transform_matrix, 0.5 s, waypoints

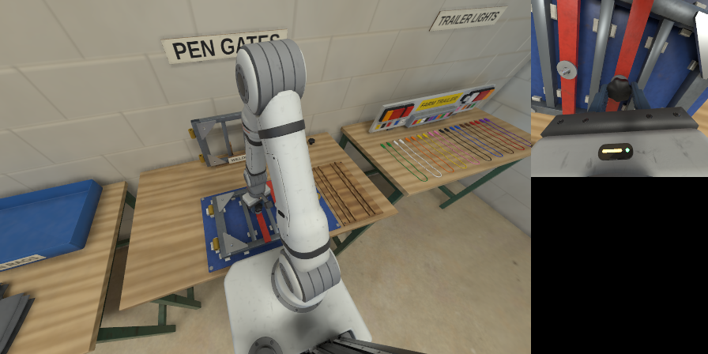R 385 36 72, 0 0 -100, -35 94 0, 41. Base. Camera -4 126 776, 60 -20 -78, -31 -95 0
matrix: -0.937 -0.348 0.001 0.385 -0.348 0.937 0.001 0.036 -0.001 0.000 -1.000 0.072; gripper: 0.041
base: 0.000 0.000 0.000

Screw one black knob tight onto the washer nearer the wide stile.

matrix: -0.937 -0.349 0.001 0.386 -0.349 0.937 0.000 0.036 -0.001 0.000 -1.000 0.072; gripper: 0.056
